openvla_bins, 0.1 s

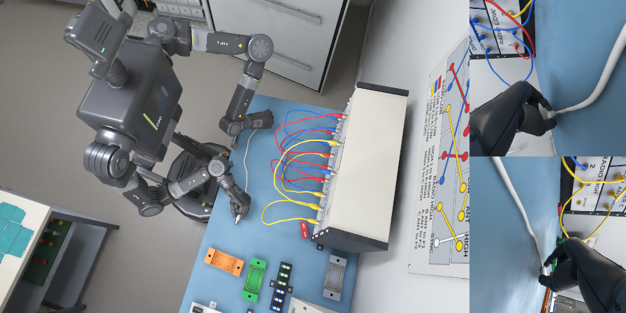R 17 233 1128, -12 92 37, 94 22 -25, 8, tips 14 29 126, 15 61 127, 7 44 66, -10 42 59, -21 40 54. L 144 -177 1260, 33 -47 82, -94 -22 25, 8, tips 14 -30 125, 15 -61 127, 7 -45 64, -10 -43 56, -22 -42 51. Base. Camera 1150, -12 -34 -93

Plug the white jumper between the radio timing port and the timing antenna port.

128 128 129 128 128 128 25 128 129 127 128 128 128 128 127 129 128 127 129 128 128 128 128 128 129 128 128 128 28 129 127 127 128 128 128 128 129 129 128 128 128 128 129 129 128 128 128
